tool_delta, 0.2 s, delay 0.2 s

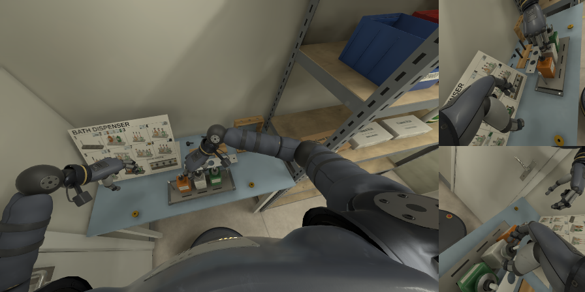R -93 594 270, 1 100 2, -89 1 -46, 39, tips 15 20 124, 24 74 126, 6 73 125, -10 40 66, -21 39 59. L -351 522 214, 0 100 0, -52 0 -85, 62, tips 15 -8 125, 24 -85 125, 6 -85 125, -10 -40 66, -21 -39 60. Base. Camera 738, 0 82 57, 100 0 0

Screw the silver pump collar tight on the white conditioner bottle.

R501502499499500395491t500505500i499494500m500495500r500500500l500500500 L499501500500500500499t500500500i500499500m500500500r500500499l500500500 B500500500
